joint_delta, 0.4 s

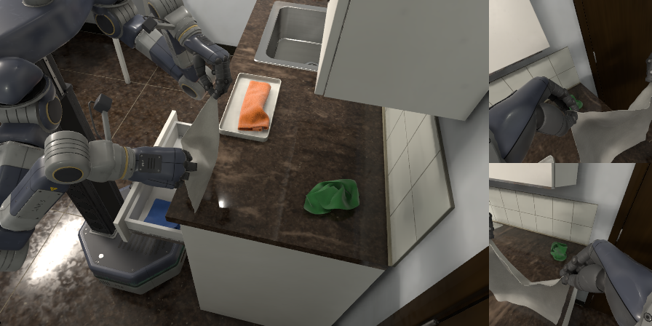R joints 77 69 -48 113 91 -77 33, 452 -243 1187, 16 57 -81, 97 4 22, 0, tips 16 42 126, 25 51 126, 5 48 126, -10 43 56, -22 42 51. L joints -11 63 -20 114 18 -112 41, 459 -39 1215, 23 -40 -89, -93 17 -32, 0, tips 16 -44 122, 23 -54 124, 6 -53 123, -10 -43 56, -22 -42 51. Torso joints 604. Base. Camera 658 -655 1761, -11 61 -79, 97 23 3

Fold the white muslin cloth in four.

R502554502530445489534501t502522491i495488495m500490494r500500500l500500500 L513510424505470469622500t502491496i499506498m500504498r500500500l501501501 B500500500
